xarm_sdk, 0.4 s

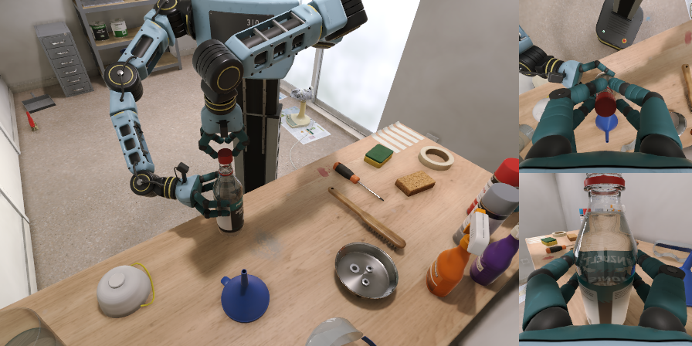R 521 53 131, -5 100 -4, 100 5 0, 66, tips 19 -41 131, 19 41 131, -19 42 131, -19 -42 131. L 504 47 279, -24 -10 -96, -37 93 0, 0, tips 18 11 127, 19 -5 125, -19 -22 131, -19 23 131. Camera 1024 230 701, -72 -14 -68, -20 98 1
right.set_servo_cartesian([521.3, 53.0, 131.1, -174.9, -87.7, 87.9])
right.set_gripper_position(505)
right.move_thumb(18.7, -41.3, 130.7)
right.move_index(18.6, 41.3, 131.1)
right.move_middle(-18.6, 41.6, 131.1)
right.move_ring(-18.6, -41.6, 131.1)
left.set_servo_cartesian([504.2, 46.9, 279.2, 180.0, -15.3, -158.2])
left.set_gripper_position(0)
left.move_thumb(18.4, 10.9, 127.2)
left.move_index(18.6, -5.2, 125.3)
left.move_middle(-18.6, -21.9, 130.9)
left.move_ring(-18.6, 22.6, 130.6)

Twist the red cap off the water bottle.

right.set_servo_cartesian([521.3, 52.6, 131.2, -171.8, -87.8, 84.8])
right.set_gripper_position(541)
right.move_thumb(18.7, -44.8, 130.8)
right.move_index(18.6, 44.9, 131.1)
right.move_middle(-18.6, 45.2, 131.2)
right.move_ring(-18.6, -45.1, 131.1)
left.set_servo_cartesian([511.6, 80.0, 280.8, 184.1, -11.3, -178.4])
left.move_thumb(18.4, 10.4, 126.7)
left.move_index(18.6, -5.1, 125.3)
left.move_middle(-18.6, -2.1, 123.5)
left.move_ring(-18.6, 3.1, 124.0)
